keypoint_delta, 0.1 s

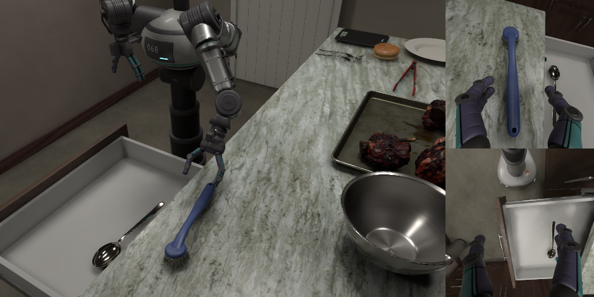R -268 460 975, 0 100 0, 87 0 -49, 83, tips 0 -50 96, 8 49 97, -8 49 97. L -46 546 633, -36 68 -64, -91 -9 41, 63, tips 0 37 96, 8 -36 97, -8 -36 97. Camera 632, 0 60 80, 100 0 0

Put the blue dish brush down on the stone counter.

R500500500 L504476517496500501504501498t500500500i500500500m500500500
